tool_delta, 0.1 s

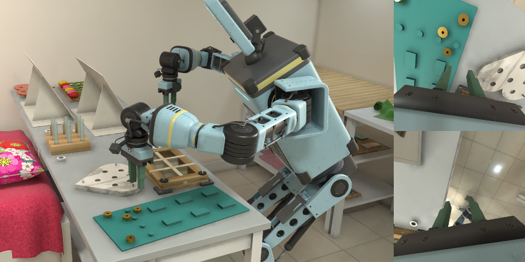R -101 619 2019, 0 100 0, 54 -1 84, 40. L -162 640 1311, 0 100 1, -61 -1 79, 36. Base. Camera 727, 1 34 94, 100 -3 0

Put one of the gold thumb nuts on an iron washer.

R500500500500500500500 L518471500501501505500 B500500500
